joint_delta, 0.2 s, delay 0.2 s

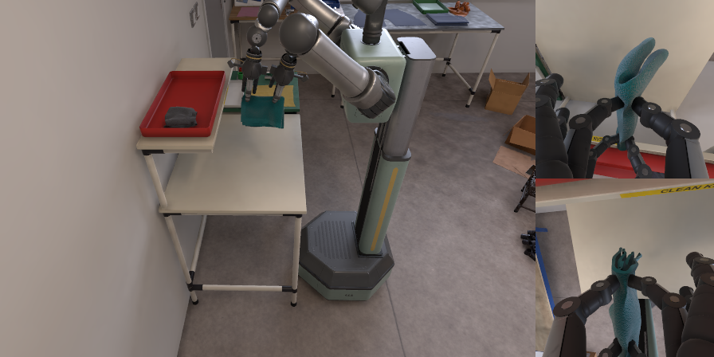R joints 126 19 -103 107 -70 21 -89, 504 -5 355, 19 13 -97, 3 -99 -13, 5, tips 0 -14 144, 23 78 145, 0 8 145, -23 77 145. L joints 133 18 -96 131 -69 16 116, 394 -2 353, 30 -12 -94, 4 99 -11, 4, tips 0 17 143, 23 -78 145, 0 -5 147, -23 -78 145. Torso joints 768. Base. Camera 366 1243 1039, 4 -74 -67, -100 -3 -2

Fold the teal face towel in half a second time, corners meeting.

R611417493349501639459495t500522490i500501500m500469480r500501500 L654582474433481675370496t500480491i500500500m500535475r500500500 B500500500
